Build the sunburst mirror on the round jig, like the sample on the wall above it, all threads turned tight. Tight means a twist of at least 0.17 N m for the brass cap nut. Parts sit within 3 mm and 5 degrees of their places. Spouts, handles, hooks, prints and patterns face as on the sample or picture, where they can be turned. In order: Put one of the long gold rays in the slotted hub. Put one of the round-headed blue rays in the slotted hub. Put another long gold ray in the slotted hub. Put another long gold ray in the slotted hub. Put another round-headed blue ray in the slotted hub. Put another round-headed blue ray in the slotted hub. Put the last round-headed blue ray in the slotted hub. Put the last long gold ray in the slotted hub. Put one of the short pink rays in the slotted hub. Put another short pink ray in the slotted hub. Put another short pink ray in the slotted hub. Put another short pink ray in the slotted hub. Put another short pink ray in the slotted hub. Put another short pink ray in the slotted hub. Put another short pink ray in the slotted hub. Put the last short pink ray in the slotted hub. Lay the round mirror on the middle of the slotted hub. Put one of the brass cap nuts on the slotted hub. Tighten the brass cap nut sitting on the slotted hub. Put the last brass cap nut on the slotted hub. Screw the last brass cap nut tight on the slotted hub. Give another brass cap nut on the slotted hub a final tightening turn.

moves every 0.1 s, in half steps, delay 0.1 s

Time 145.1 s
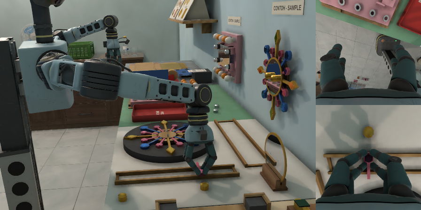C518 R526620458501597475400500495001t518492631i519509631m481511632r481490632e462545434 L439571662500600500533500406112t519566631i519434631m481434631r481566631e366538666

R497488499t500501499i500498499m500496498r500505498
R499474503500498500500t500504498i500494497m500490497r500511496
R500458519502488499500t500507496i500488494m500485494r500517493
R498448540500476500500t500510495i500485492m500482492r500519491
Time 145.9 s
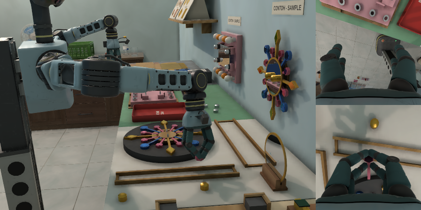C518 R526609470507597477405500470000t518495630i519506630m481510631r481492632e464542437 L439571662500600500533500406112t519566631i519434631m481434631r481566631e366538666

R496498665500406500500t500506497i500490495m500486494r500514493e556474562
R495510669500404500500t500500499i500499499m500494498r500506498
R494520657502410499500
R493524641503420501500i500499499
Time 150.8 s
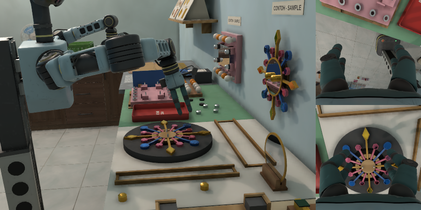C518 R519590526529596501502500400081t518451631i519549631m481548631r481452631e476531454 L439571662500600500533500406112t519566631i519434631m481434631r481566631e366538666

hold
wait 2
R499500498t500497500i500503500m500503500r500497500
Rt500485498i500515498m500515498r500485498
Rt500470492i500531492m500532492r500468492
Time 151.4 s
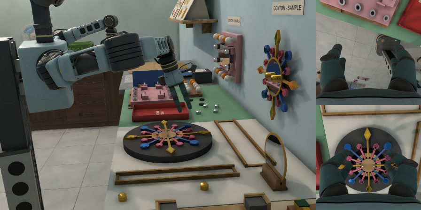C518 R519589526530596501503500400088t518447631i519552631m481551631r481449631e476531453 L439571662500600500533500406112t519566631i519434631m481434631r481566631e366538666

Rt500462485i500540484m500540484r500460484
Rt500468483i500534482m500534482r500466483
Rm500521486
hold
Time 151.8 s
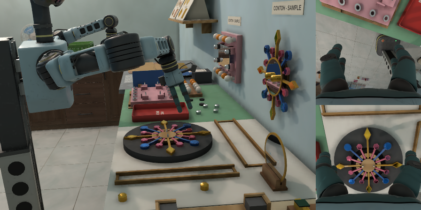C518 R519589526530596501503500400112t518408615i519590616m481590616r481410616e476531454 L439571662500600500533500406112t519566631i519434631m481434631r481566631e366538666

hold
Rr500498498
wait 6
Re506528498
Re512560498
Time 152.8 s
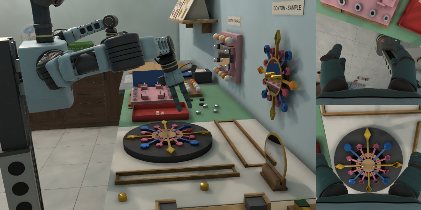C518 R519589526530596501503500400112t518406613i519592615m481593614r481408614e476532453 L439571662500600500533500406112t519566631i519434631m481434631r481566631e366538666

Re512576498
R499500498e511580501
Re509580508 Le504502501
Re508582512 Le504498501
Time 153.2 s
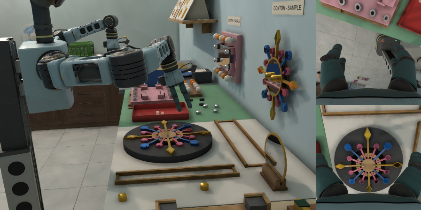C518 R519589526529596501504500400112t518406613i519592615m481593614r481408614e478545453 L439571662500600500533500406112t519566631i519434631m481434631r481566631e366539666

Re504586513
R499500496e502586520
Rt500504503i500496503m500496503r500504503e500586525
R512500484500502494500t500506504i500495503m500494504r500505504
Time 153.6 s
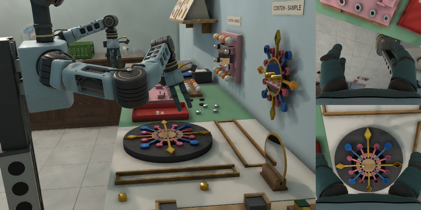C518 R519589526529596501504500400112t518407614i519591615m481593614r481408615e478558456 L439571662500600500533500406112t519566631i519434631m481434631r481566631e366539666

R528500470500500487500t500506504
R552502446500500475500t500501501i500497502m500498502
R570504425501500464500t500504503i500493505m500493505r500508506
R588508402502500453500t500501500i500501499m500499500r500501500
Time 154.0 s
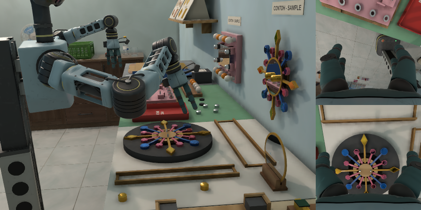C518 R526589519540592501503500400112t518412618i519586619m481587618r481413619e475561451 L439571662500600500533500406112t519566631i519434631m481434631r481566631e366539666

R598512385501500445500t500501500i500501499
R598516372502500441500m500502498
R592518368501500437500
R581520365501500437500
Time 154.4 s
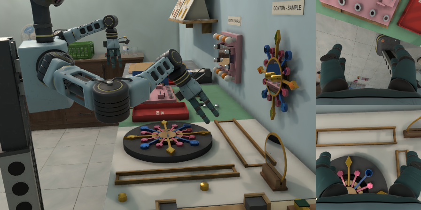C518 R543592500566575502503501400112t518415619i519586619m481585619r481414619e463559436 L439571662500600500533500406112t519566631i519434631m481434631r481566631e366539666

R569522369501500437500
R548520394501498449500
R527516428501498464500
R514510458501498477500
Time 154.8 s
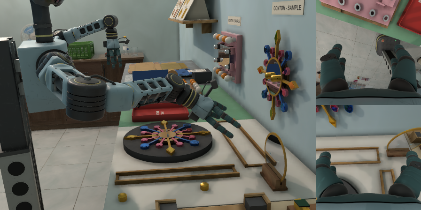C518 R553595481585552503503500400112t518415619i519586619m481586619r481414619e452553428 L439571662500600500533500406112t519566631i519434631m481434631r481566631e366539666

R507506470501498483500e482508491 Le503498501
R508504493501494485500e487542500
R514494531503488484500e481628519
R510498493501496485500e445706545
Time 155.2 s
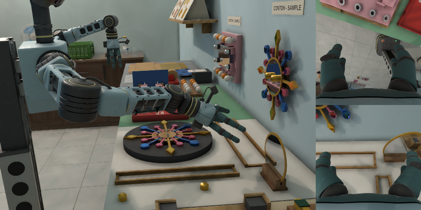C518 R556595481589544507507500400112t518415619i519586619m481586619r481414619e449559427 L439571662500600500533500406112t519566631i519434631m481434631r481566631e366538666

R506504439500508485500e419738574
R499514406498514486500e412720606
R499524406500510481500e423678619
R505534404502506466500e430626602
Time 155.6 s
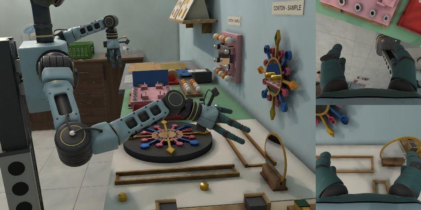C518 R557595472593537505505500400112t518415619i519586619m481586619r481414619e437594441 L439571662500600500533500406112t519566631i519434631m481434631r481566631e366538666

R509538396502504453500e435580573
R505538391501502449500e446544540
R498532402502502453500e461518517
R495526420500502462500e477502499
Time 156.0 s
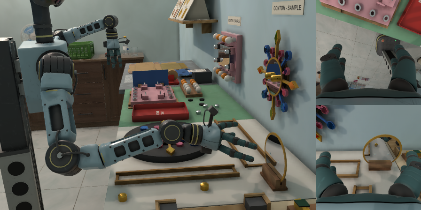C518 R558601455599513505505500400112t518415619i519586619m481586619r481414619e428603448 L439571662500600500533500406112t519566631i519434631m481434631r481566631e366538666

R494518443502504472500
R496510468
hold
hold
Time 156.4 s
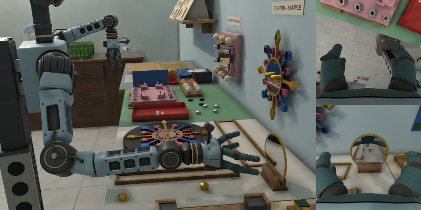C518 R558603448600501503503500400112t518415619i519586619m481586619r481414619e426603447 L439571662500600500533500406112t519566631i519434631m481434631r481566631e366538666

R498498501499500498500
hold
hold
hold
hold
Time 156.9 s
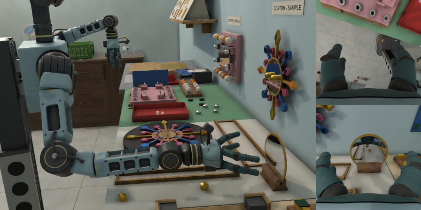C518 R558603448600500503503500400112t518415619i519586619m481586619r481414619e426603447 L439571662500600500533500406112t519566631i519434631m481434631r481566631e366538666

hold
hold
R498498501
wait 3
R502500499t500501501i500498501m500498501r500502501
R506502498500498500500t500506503i500492505m500492505r500508505
R511504496t500502501i500497502m500497502r500503502
R515506495500496500500t500507504i500490506m500490506r500510506
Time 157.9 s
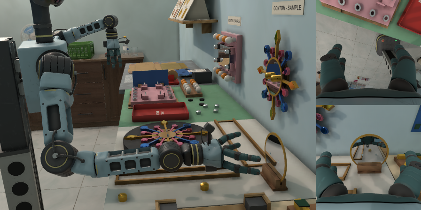C518 R559603448600500504504500400112t518418621i519581622m481581622r481418621e427602447 L439571662500600500533500406112t519566631i519434631m481434631r481566631e366538666

R515506495t500502502i500497502m500497502r500503502
R515506495t500509505i500488506m500488506r500512506
R528512497t500499499i500503498m500503498r500498498
R544520501
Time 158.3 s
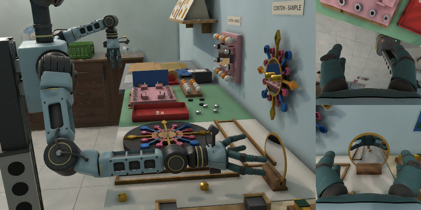C518 R563605447600500505505500400112t518423624i519575625m481576625r481424625e431600445 L439571662500600500533500406112t519566631i519434631m481434631r481566631e366538666

R560522504t500495497
R564518505r500496498
R559510502r500498499
R549504501
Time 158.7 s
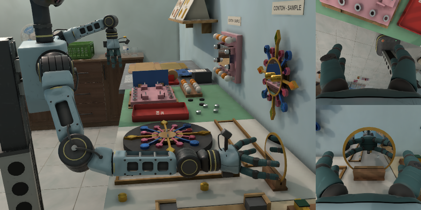C518 R573608448600500505505500400112t518419622i519580622m481580622r481419622e442597446 L439571662500600500533500406112t519566631i519434631m481434631r481566631e366538666

R537500499
R525500500
R515500500
hold
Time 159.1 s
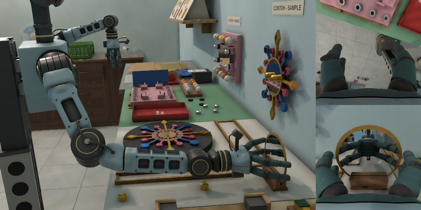C518 R578609448600500505505500400112t518419622i519581622m481581622r481419622e448595447 L439571662500600500533500406112t519566631i519434631m481434631r481566631e366538666

hold
Rt500505504i500494504m500494504r500505504
hold
Rt500506504r500505504
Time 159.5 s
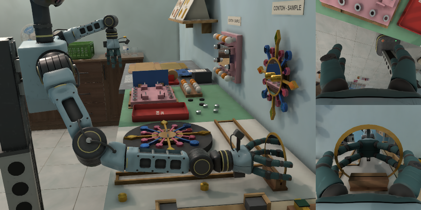C518 R578609448600500505505500400112t518422624i519578624m481578624r481422624e448594447 L439571662500600500533500406112t519566631i519434631m481434631r481566631e366538666

Rt500502501i500499501m500499501r500502501
R498498501t500507503i500491504m500491504r500510504
Rt500513505i500481507m500481507r500519507
Rt500517506i500474509m500473509r500525508
